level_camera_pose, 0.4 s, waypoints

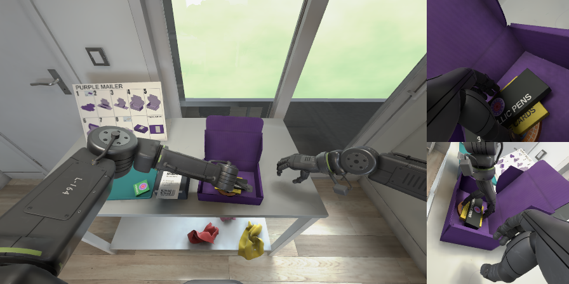R 252 473 303, -12 99 8, -83 -14 54, 40, tips 13 13 104, 18 66 105, 3 65 105, -11 66 102, -23 67 92. L 68 581 349, -1 100 0, -25 0 -97, 70, tips 12 2 105, 18 -80 105, 4 -81 105, -10 -80 102, -23 -81 89. Base. Head 0 45. Camera 1416, 0 71 71, 100 0 0
R563618326488599508417486554040t500500500i500500500m500500500r500500500l500500500 L517645337499600500475500403070t500500500i500500500m500500500r500500500l500500500 B500500500 E500500

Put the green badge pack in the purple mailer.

R563618326489599508417486554040 L517637336t500499500i500499500 B500501500
